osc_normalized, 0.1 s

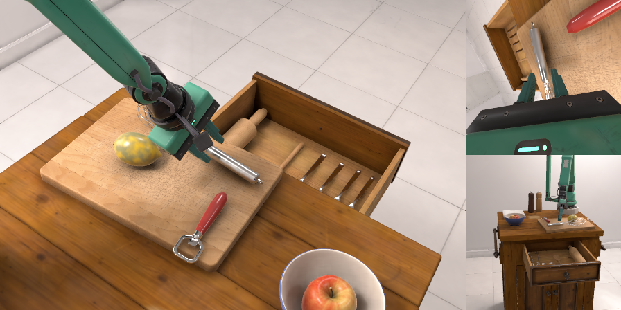R 434 169 964, 50 19 -85, -65 -56 -51, 31. Camera 302 -461 1607, 19 67 -72, 98 -19 8

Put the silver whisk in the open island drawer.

[0.016, 0.001, -0.033, 0.000, 0.000, 0.000, 0.44]
